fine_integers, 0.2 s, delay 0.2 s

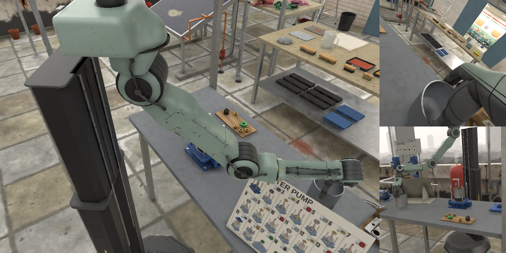R 753 121 149, -5 6 -100, 56 82 2, 109, tips 20 -9 148, 27 118 150, 6 120 150, -16 113 146. Base. Camera 239 -605 1049, -5 76 -65, 100 6 0
75331,12102,14865,-9092,-29424,-689,10926,1967,-936,14846,2703,11835,14968,551,11965,14977,-1620,11271,14569,0,0,0

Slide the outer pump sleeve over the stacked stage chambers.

70025,15511,19135,-9434,-29358,-697,9424,1866,4467,14946,2630,8623,15097,610,9906,14965,-1577,10715,14611,-5,0,0
